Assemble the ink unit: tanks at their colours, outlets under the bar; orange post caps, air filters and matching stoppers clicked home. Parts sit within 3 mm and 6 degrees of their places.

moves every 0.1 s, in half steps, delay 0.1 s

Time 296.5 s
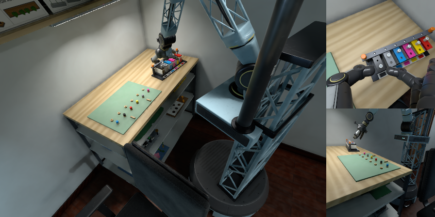C545 R481660543479584549591499540026t500474657i530624657m500524660r470625657e525509446

R495496507456468476500
R493498507458464476500
R497498508462464475500
R497500508468466476500
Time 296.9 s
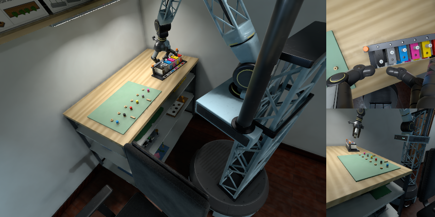C545 R481659543488598518579499561026t500474657i530624657m500524660r470625657e531510458

R495502505475474481500
R493502503482482487500
R498502502489490492500
hold
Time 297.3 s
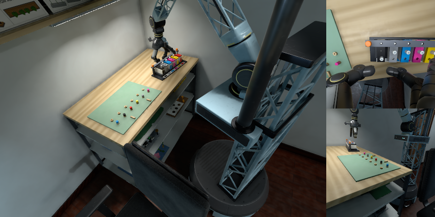C545 R481659544499600501568500573026t500474657i530624657m500524660r470625657e527516466

hold
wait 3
R498502500
hold
hold
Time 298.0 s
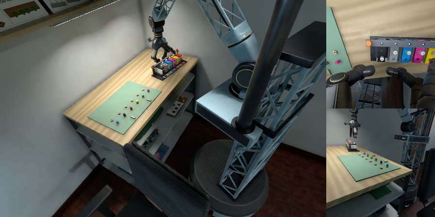C545 R480660544500600500567500574026t500474657i530624657m500524660r470625657e527517467

hold
Rt500499501m500501501
Rt500490509m500509508
Rt500470520m500531519
Rt500452521m500547519
Rt500444510m500551510
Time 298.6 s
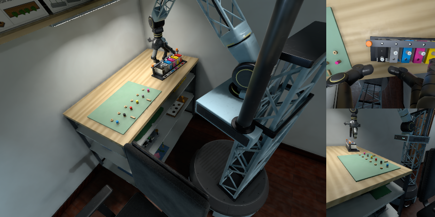C545 R480660544500600500567500574045t500466666i530624657m500534669r470625657e526517467

Rt500459501
Rm500522497
Rt500489497
hold
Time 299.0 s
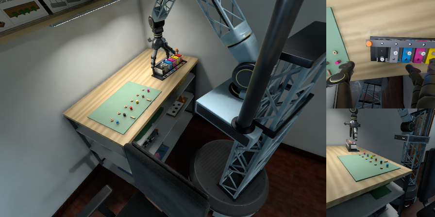C545 R480660544500600500567500574149t500412677i530624657m500584679r470625657e526517467

R500500500500498500500t500500499m500498500
R500500500500492500500t500504500m500493500
R500500500500482498500t500508500m500490500
R500500500500464498500t500510500m500490500
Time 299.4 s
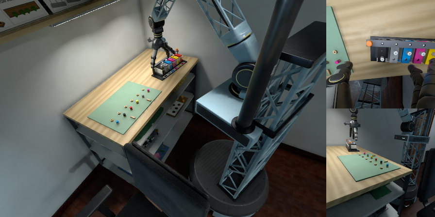C545 R480660544500600500565500576152t500411676i530624657m500586679r470625657e527517467

R500502500502448500500t500510499m500490499
R502502502502438500500t500509499m500490499
R502502502500432500500t500507499m500489499
R500502502500430500500t500506500m500489500
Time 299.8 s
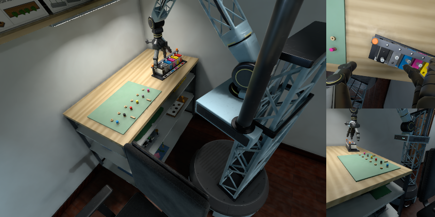C545 R480660544500600501536499593127t500422676i530624657m500573678r470625657e529517469

R500502500502430500500t500507500m500489500
R502500500502430500500t500508500m500489501
R500500500502430500500t500509500m500489501
R502502502502430500500t500509500m500488500
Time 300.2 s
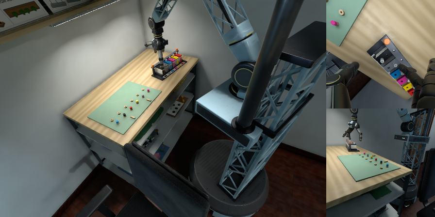C545 R480661544500600502484498599107t500429676i530624657m500560678r470625657e534516473

R500502500500430500500t500509500m500488500
R500500502500430500500t500509500m500489500
R500500502500430502500t500509500m500489500
R502502502500430502500t500509500m500489500
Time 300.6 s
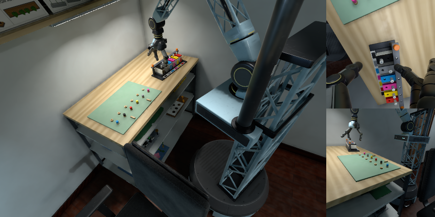C545 R480661544499600502437498578084t500439676i530624657m500546678r470625657e539516477

R502502502502430502500t500509500m500488500
R500502502502430502500t500509500m500488500
R500502500500430502500t500510500m500488500
R502502500500430502500t500511500m500493500
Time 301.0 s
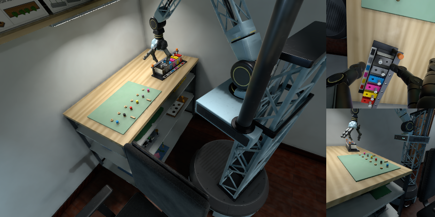C545 R480661544497600502407496536061t500448676i530624657m500533678r470625657e545516482

R502502502500428502500t500512500m500494500
R500502502500428502500t500512500m500496500
R500502502498430502500t500512500
R500502502498430502500t500513500m500498500
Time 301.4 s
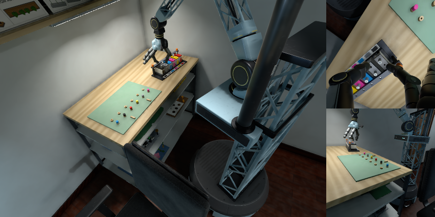C545 R480662545495600500401495484041t500461676i530624657m500525678r470625657e552518488

R500502502500432502500t500502499m500498499
R500506500500440502500t500507498i500498501m500487496r500497503
R500508500500452500500t500502500i500500499m500499500r500501500
R500512502498466500500t500505500i500501499m500502501
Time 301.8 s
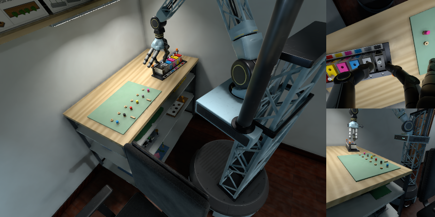C545 R480663545495600497421494439028t500469676i530624658m500521677r470624657e557521494

R500514502498478500500r500501499
R500510500500488500500t500503499i500501500m500498499r500499501
R502506500500494500500t500502500m500501500r500499500
hold
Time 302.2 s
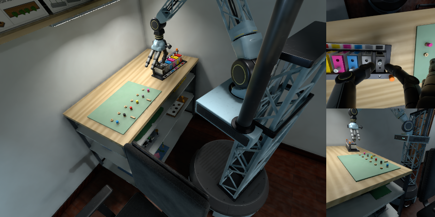C545 R480665545496600495434494425024t500474676i530625656m500521678r470624657e558524498

R500502500r500501499
hold
Rr500501500
hold
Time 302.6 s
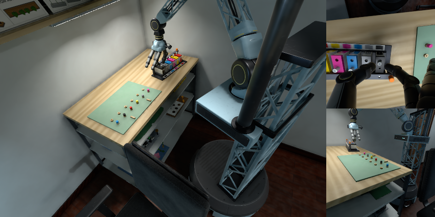C545 R480665545496600495435494424024t500475676i530625657m500522678r470625656e558524498

hold
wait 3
R502500500
R502498500
hold
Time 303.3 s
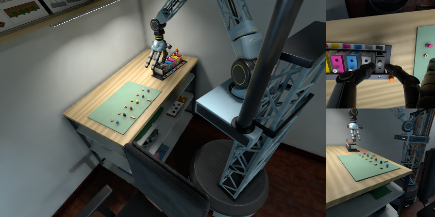C545 R480665545496600495435494425024t500475676i530625657m500522678r470625657e558524498

hold
hold
R500490500500502500500
R500482500500506500500
R502484500500522500500
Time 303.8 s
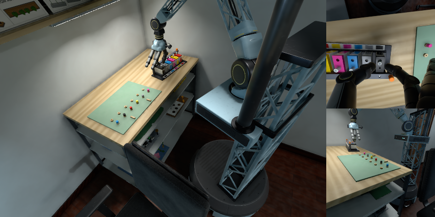C545 R480664545496600495434494425024t500475676i530625657m500522678r470625657e558524498

R502492502500538500500
R500500502500544500500
R500504500500542500500
R500510500500532500500
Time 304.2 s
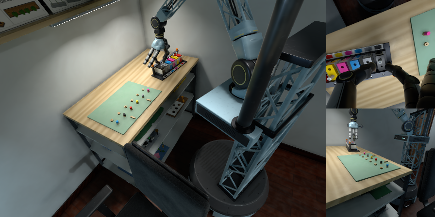C545 R480663545495600496417494445024t500475676i530625657m500522678r470625657e557522495

R502512500500520500500
R500512500500510500500
R500508500502506500500
hold
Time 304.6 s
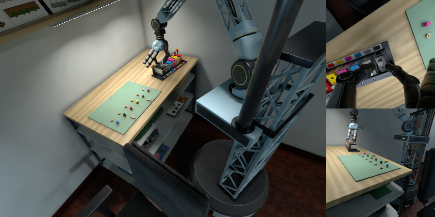C545 R480665545495600497410494457024t500475676i530625657m500522678r470625657e555522494

hold
hold
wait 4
R500510500
R500520500t500501500m500499500
